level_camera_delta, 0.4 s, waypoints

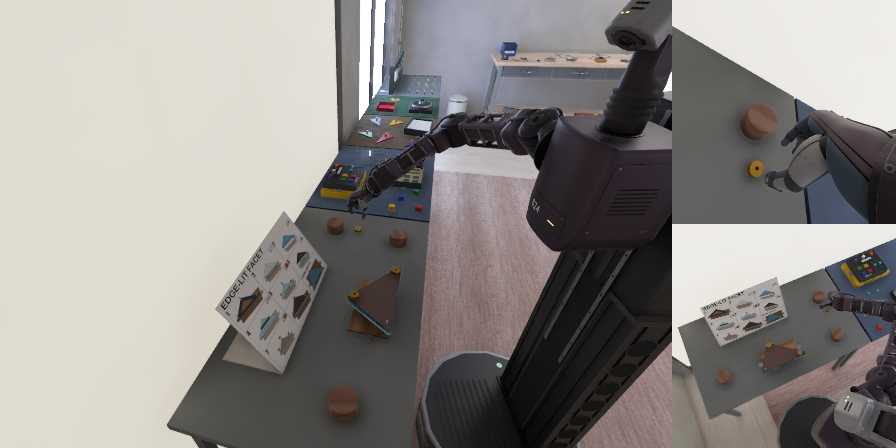R 57 679 991, 0 100 0, -76 0 65, 25, tips 12 14 104, 12 65 106, 5 37 62, -8 34 55, -18 33 50. Base. Camera 1501, -2 59 81, 100 3 0

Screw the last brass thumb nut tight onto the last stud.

R503564499500501501501t500500500i500500500m500500500r500500500l500500499 B500500500
